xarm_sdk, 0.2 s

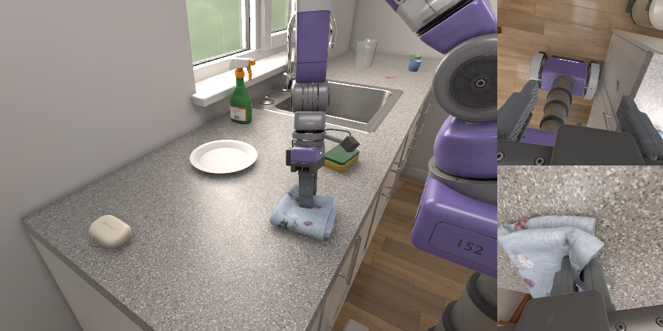R 77 -392 21, 28 19 -94, -95 -11 -30, 13. L 425 -63 278, 0 0 -100, 0 -100 0, 94. Camera 566 -207 428, -70 -49 -53, -56 83 -2
right.set_servo_cartesian([76.9, -392.3, 20.6, -162.3, 8.9, -80.7])
right.set_gripper_position(121)
left.set_servo_cartesian([424.9, -62.5, 278.0, 180.0, 0.0, 0.0])
left.set_gripper_position(850)

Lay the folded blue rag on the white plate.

right.set_servo_cartesian([80.2, -391.0, 19.0, -155.2, 7.4, -80.8])
right.set_gripper_position(63)
left.set_servo_cartesian([424.9, -62.8, 278.1, 180.0, 0.0, 0.0])
